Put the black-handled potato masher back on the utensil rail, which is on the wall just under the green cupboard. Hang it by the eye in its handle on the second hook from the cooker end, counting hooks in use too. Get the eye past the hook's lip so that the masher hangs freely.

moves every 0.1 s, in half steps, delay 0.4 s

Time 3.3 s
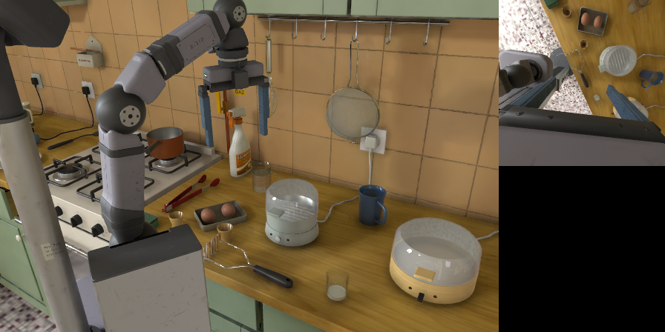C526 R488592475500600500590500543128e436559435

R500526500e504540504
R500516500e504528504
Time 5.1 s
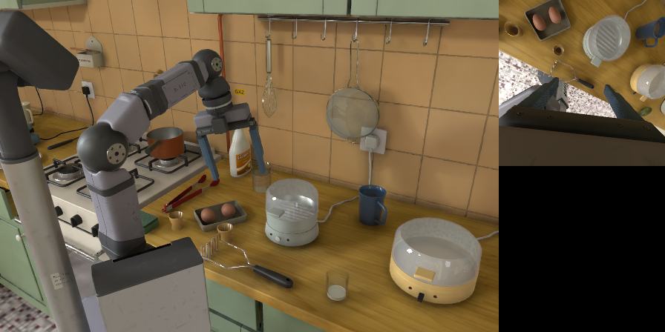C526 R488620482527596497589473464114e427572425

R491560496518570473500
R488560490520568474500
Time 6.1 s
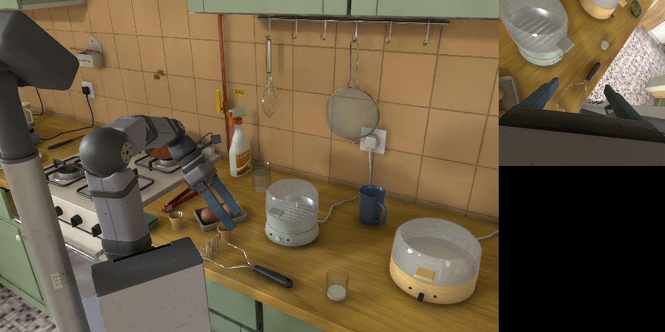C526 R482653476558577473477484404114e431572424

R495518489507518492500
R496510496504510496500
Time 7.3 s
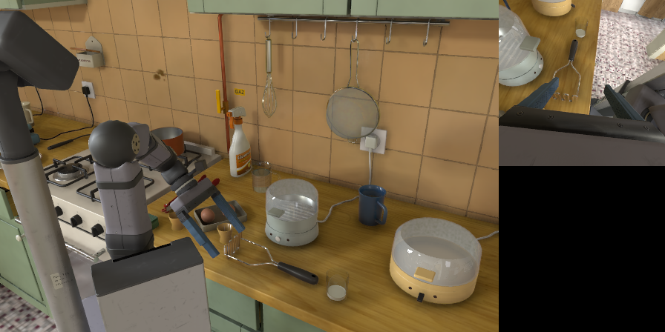C526 R480661471560572465450500413114e432571431

R553518520
R549524518
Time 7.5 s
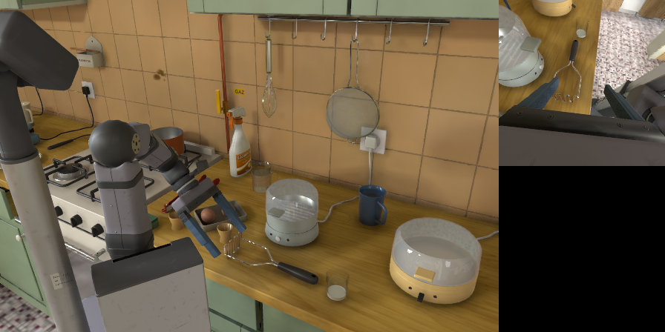C526 R482662472560573465450500413114e432571432

R538536508502500499500
R524548499
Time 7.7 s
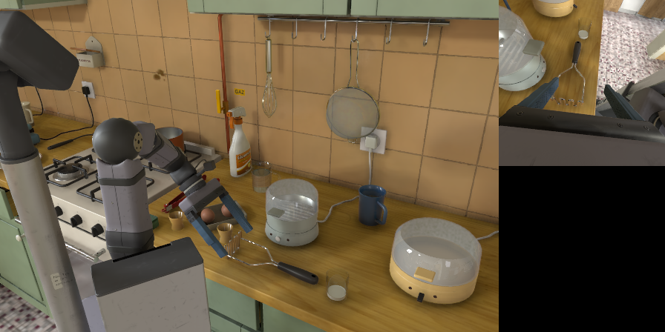C526 R489664475559573465449500414114e433571436

R513546495
R507538496500500500500
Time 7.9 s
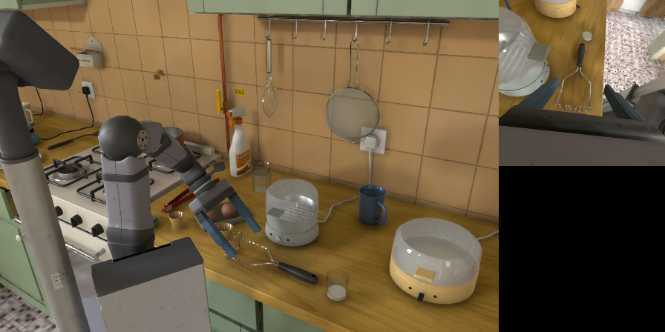C526 R493666476559573464449500414114e434572440

R504528496
R504518498
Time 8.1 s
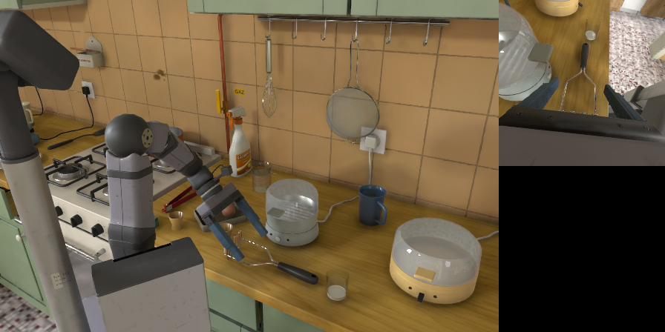C526 R496671476559573465449500414114e436572444

R502508499
R500502500
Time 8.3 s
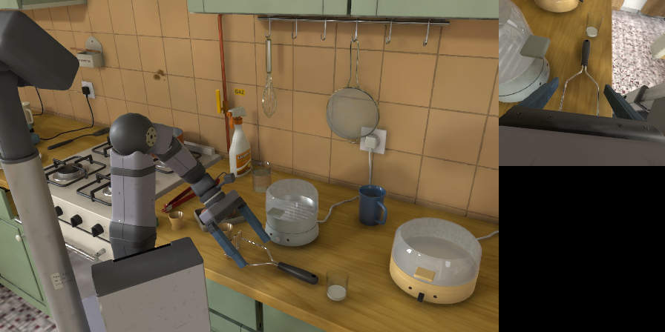C526 R497675475559573464449500414114e437573447

hold
R500500500
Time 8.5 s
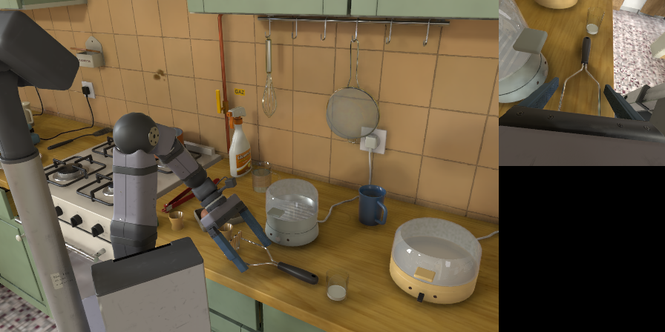C526 R497677475559573464449500414114e438573448

hold
hold
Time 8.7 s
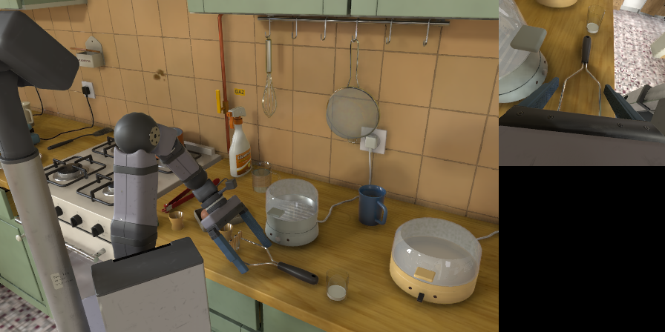C526 R497677475559573465449500414114e438573448

R500500500500500500460
R500500500500500500460
R500500500500500500460
R500500500500500500490
R500500500500500500490
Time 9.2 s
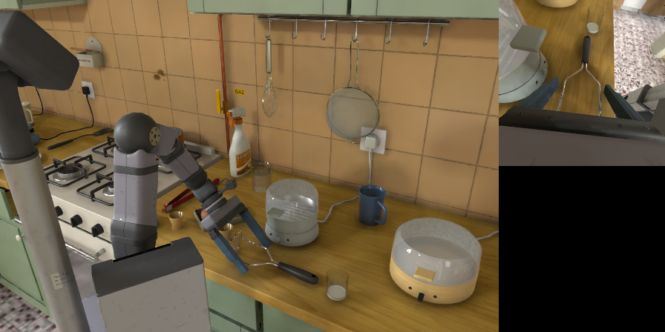C526 R497677475559573465449500414102e438573448

R500500500500500500490
hold
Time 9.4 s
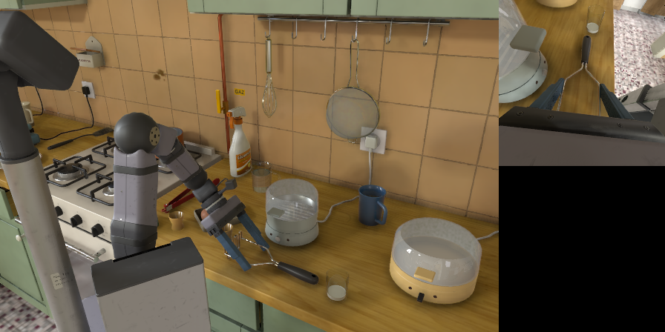C526 R497677475559573465449500414088e438573448

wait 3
R496488497
R491470496
R487448491
R481428489
R480410492499494498500
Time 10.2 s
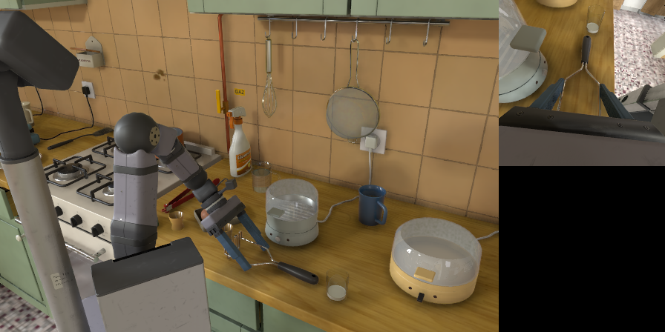C526 R497677475559573465449500414088e437573447

R482396500498488496500
R488390515496480496500
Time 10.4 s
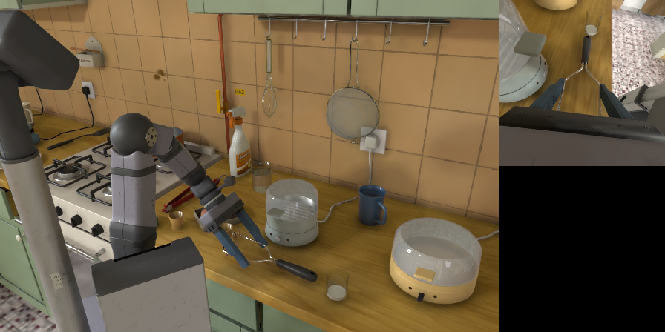C526 R495670474559573465449500414088e436572443

R496392531495472494500
R505394545494466492500
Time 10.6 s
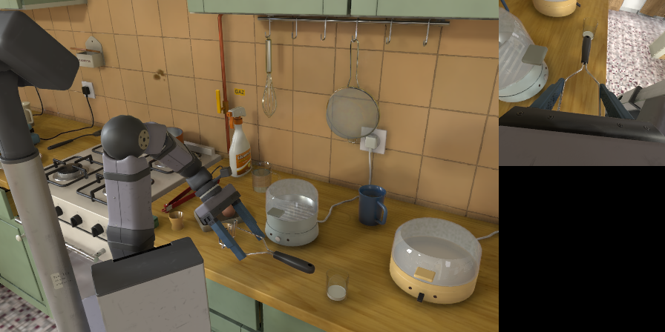C526 R493662473560573466450500413088e433571435

R509398554496464493500
R512406563498464492500
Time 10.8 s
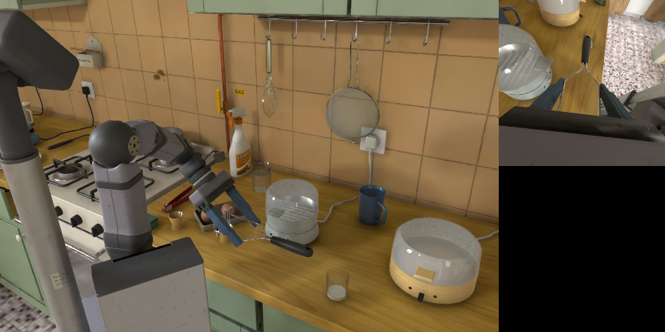C526 R492650474563572470457500410088e431571428

R515414571500462491500
R520424575503462492500
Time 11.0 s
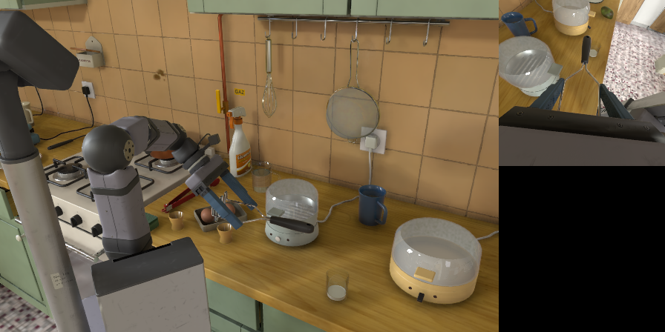C526 R492639479568570477468499405088e430572423

R522428574504462494500
R521434572505462493500
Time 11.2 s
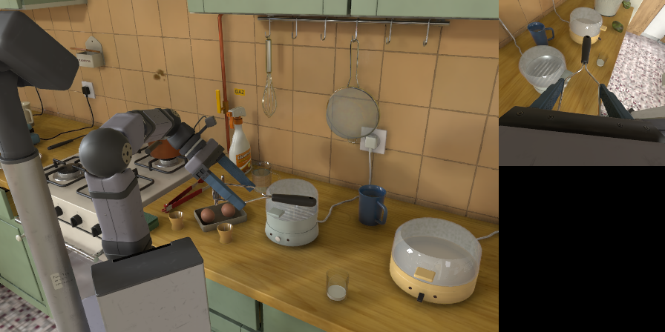C526 R493628486572568486482499402088e430572422

R520438571505462493500
R519440569507462492500
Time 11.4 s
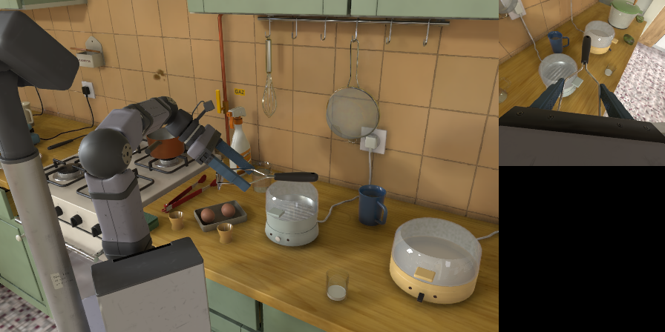C526 R496618496575566500500500400088e430572421

R520442566507464492500
R517444561506464490500
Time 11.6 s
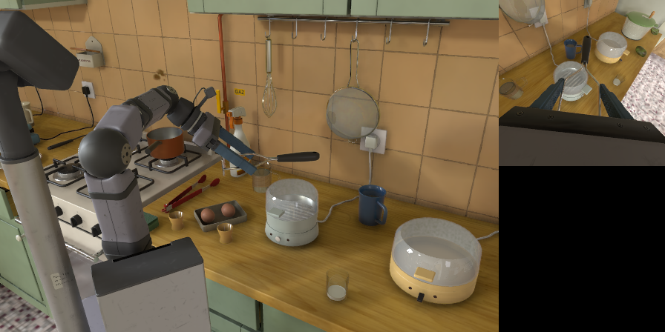C526 R498613502576565509510501401088e430572421

R515444560506462490500
R512444555508464489500
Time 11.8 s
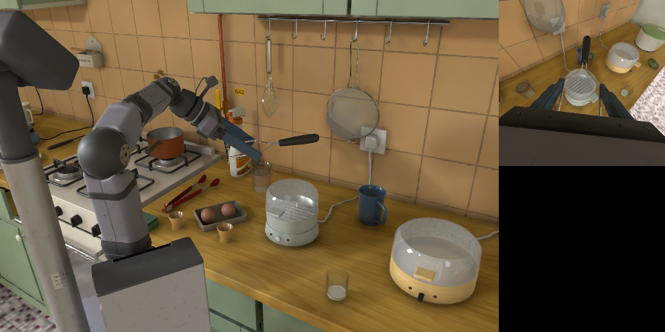C526 R500606509575563521525503403088e429572421

R510446551510464488500
R507446550511464486500
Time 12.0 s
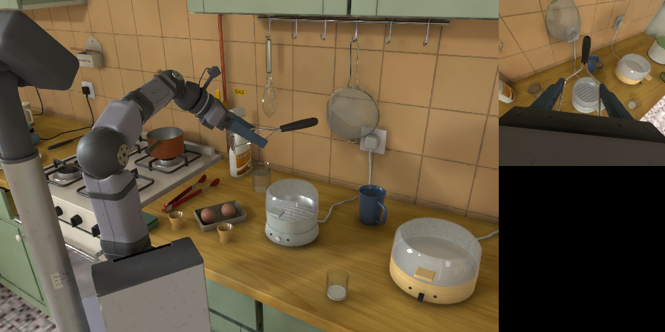C526 R502599518573559535541504409088e429572422

R505444549511466486500
R501446551511468486500
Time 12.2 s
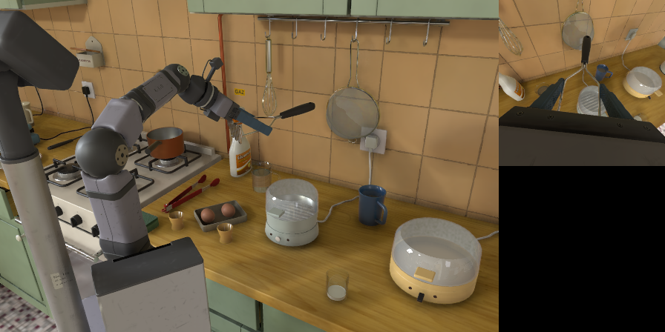C526 R504594522570557544550504414088e428572422

R502450553512468485500
R501458547511474486500
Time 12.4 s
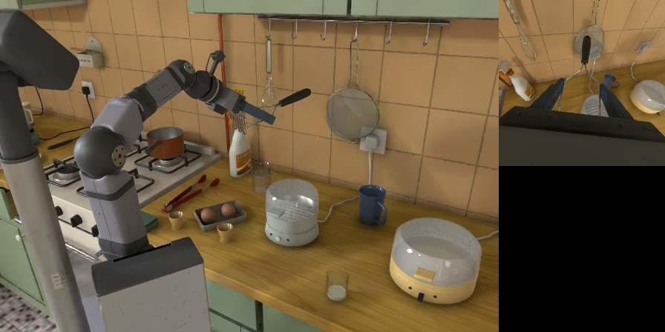C526 R504589528565552555562505422088e427572422

R500466536509480487500
R499478525506486490500
